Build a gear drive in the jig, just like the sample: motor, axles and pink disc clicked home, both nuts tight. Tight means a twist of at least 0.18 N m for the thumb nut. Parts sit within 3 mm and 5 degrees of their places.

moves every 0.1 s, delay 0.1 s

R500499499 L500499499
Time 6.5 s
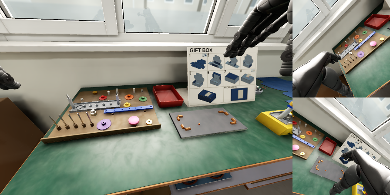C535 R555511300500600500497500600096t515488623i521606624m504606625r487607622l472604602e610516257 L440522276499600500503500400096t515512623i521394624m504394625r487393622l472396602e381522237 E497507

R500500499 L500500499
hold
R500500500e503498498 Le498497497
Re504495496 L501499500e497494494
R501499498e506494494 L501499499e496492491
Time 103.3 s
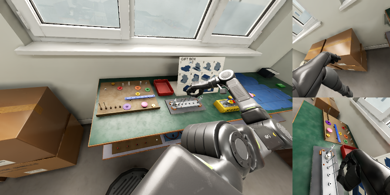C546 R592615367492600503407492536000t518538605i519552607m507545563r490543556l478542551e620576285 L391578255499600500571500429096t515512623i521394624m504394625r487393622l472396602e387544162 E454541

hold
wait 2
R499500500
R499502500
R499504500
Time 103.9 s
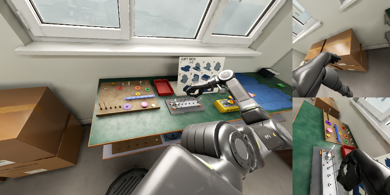C546 R592615367492600503407492536000t518538605i519552607m507545563r490543556l478542551e620576284 L391578255499600500571500429096t515512623i521394624m504394625r487393622l472396602e387544162 E454541

R499505500
R499505500
R499505499
R499504499
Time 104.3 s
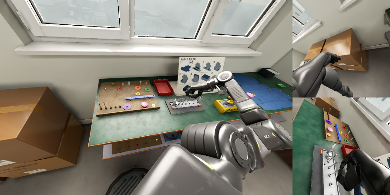C546 R592617367492600503407492536000t518538605i519552607m507545563r490543556l478542551e620577284 L391578255499600500571500429096t515512623i521394624m504394625r487393622l472396602e387544162 E454541

R499503500
R499503500
R498503500
R499503500
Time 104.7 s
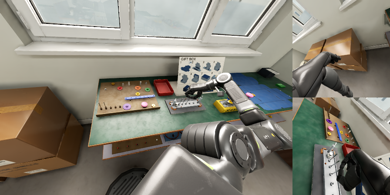C546 R592619367492600503407492536000t518538605i519552607m507545563r490543556l478542551e620577284 L391578255499600500571500429096t515512623i521394624m504394625r487393622l472396602e387544162 E454541

hold
R499500500
hold
hold
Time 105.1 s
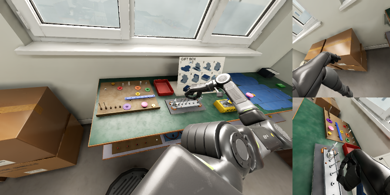C546 R592620367492600503407492536000t518538605i519552607m507545563r490543556l478542551e619578284 L391578255499600500571500429096t515512623i521394624m504394625r487393622l472396602e387544162 E454541

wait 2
R499500501
R499502501
R499504500
R499506499
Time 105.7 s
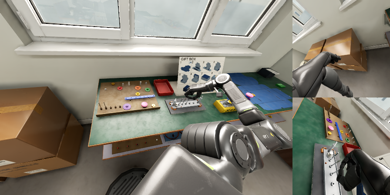C546 R592621367492600503407492536000t518538605i519552607m507545563r490543556l478542551e619578285 L391578255499600500571500429096t515512623i521394624m504394625r487393622l472396602e387544162 E454541

R500507499
R500507500t502513493i503486490
hold
hold
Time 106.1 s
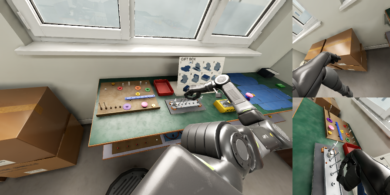C546 R592622368492600503407491536000t518538605i519552607m507545563r490543556l478542551e619578285 L391578255500600500571500429096t515512623i521394624m504394625r487393622l472396602e387544162 E454541

hold
hold
R500502499t501507497i502492496
R500499499t500500499i500499500
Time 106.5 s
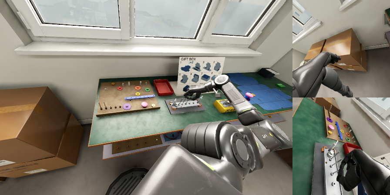C546 R592623368492600503407492536000t518538605i519552607m507545563r490543556l478542551e619578285 L391578255500600500571500429096t515512623i521394624m504394625r487393622l472396602e387544162 E454541

R500491500t499499500i498501500
R498482500t500498500i496503500
R493483501t500497501i498503500
R489491502t500496501i499505500m500500501r500499501l500500501
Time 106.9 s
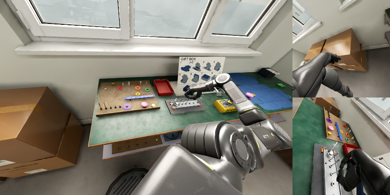C547 R592619367492600503407492536000t518537605i520553607m507545563r490543556l478542551e620577284 L391578255499600500571500429096t515512623i521394624m504394625r487393622l472396602e387544162 E454541

R491497503i499506500m500499505r500499502l500499501
Rt500499500i499505500m500498507r500498506l501498505
Rm500499507r500499504l500499503
R499499499m500500506r500497504l501499506
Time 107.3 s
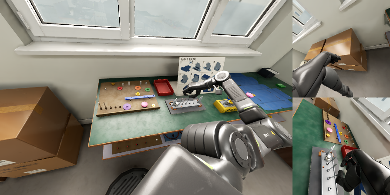C546 R589617368492600503407492536003t518533606i518559607m507544567r490542558l478541552e620576285 L391578255499600500571500429096t515512623i521394624m504394625r487393622l472396602e387544162 E454541

Rr500498504
R499501499t500499501l501499504
R499503500m499500502l500500502
R500504500r500501502l500500501
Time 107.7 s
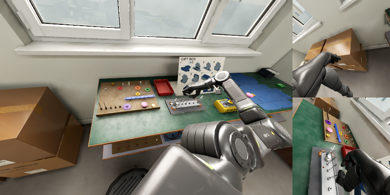C546 R589618368492600503407492536004t518534606i518560608m507544573r490539564l479539558e620576285 L391578255499600500571500429096t515512623i521394624m504394625r487393622l472396602e387544162 E454541

R500504500l500500501
R501505499
R501506499
R502507499
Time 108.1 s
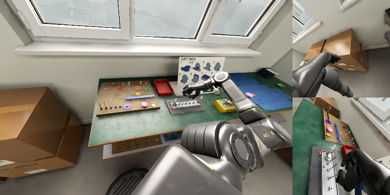C546 R589619368492600503407492536002t518535604i518561608m506543574r490540566l479539560e620577286 L391578255500600500571500429096t515512623i521394624m504394625r487393622l472396602e387544162 E454541

R502508499t500496503
Rt500495504
R500500501500500500500t500494505
R499500501
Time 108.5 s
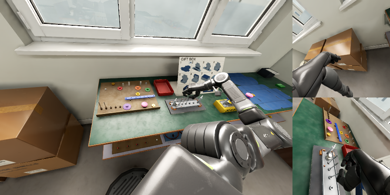C546 R589619368492600503407492536000t517537603i518561608m506543574r490540566l479539560e620577286 L391578255500600500571500429096t515512623i521394624m504394625r487393622l472396602e387544162 E454541

Rt500494505
Rt500494504
Rt500494504
Rt500495504
